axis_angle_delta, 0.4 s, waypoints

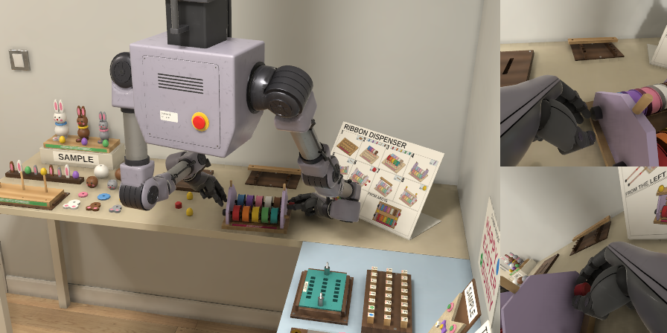R 504 -58 845, -30 92 -27, 95 29 -6, 15, tips 15 32 124, 22 62 124, 5 62 125, -12 43 55, -28 40 51. L 422 171 848, 3 -59 -81, -95 -28 17, 20, tips 15 -29 124, 22 -64 125, 5 -64 125, -11 -40 66, -27 -38 59. Base. Camera -1328 -777 1849, 83 40 -40, 43 -90 0

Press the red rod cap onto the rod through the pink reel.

right position: -0.2 0.8 0.0; rotation: 0.01 -0.01 -1.00 0.1; gripper: 0.1; thumb: 0.2 2.3 -0.9; index: 0.0 -1.1 -0.4; middle: 0.0 -1.1 -0.5; ring: 0.0 0.0 0.0; little: 0.0 -0.1 0.0
left position: 0.1 -0.1 0.0; rotation: -0.48 0.88 0.00 0.4; gripper: 2.1; thumb: 0.0 0.0 0.0; index: 0.0 0.0 0.0; middle: 0.0 0.1 0.0; ring: 0.0 -0.1 -0.1; little: 0.0 0.0 0.0
base: 0.0 0.0 0.0
